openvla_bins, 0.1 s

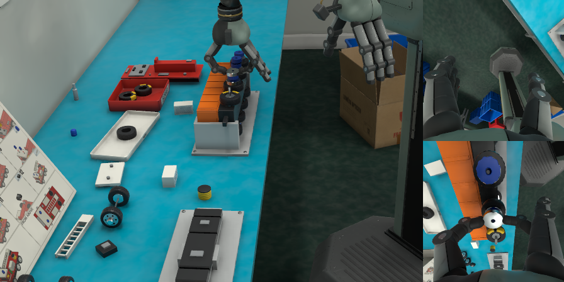R 54 -168 1640, 6 87 48, 99 2 -16, 29, tips 0 -25 128, 23 84 143, 0 22 130, -23 87 141. L 270 -153 1246, 7 87 49, -49 -39 78, 126, tips 0 76 145, 23 -74 147, 0 -74 147, -23 -74 147. Base. Camera 808, -7 -87 -49

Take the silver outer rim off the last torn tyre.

128 128 128 128 128 128 29 128 127 129 128 128 128 128 129 129 128 128 128 128 128 128 128 128 128 255 128 128 128 128 128 128 128 128 128 128 128 128 128 128 128
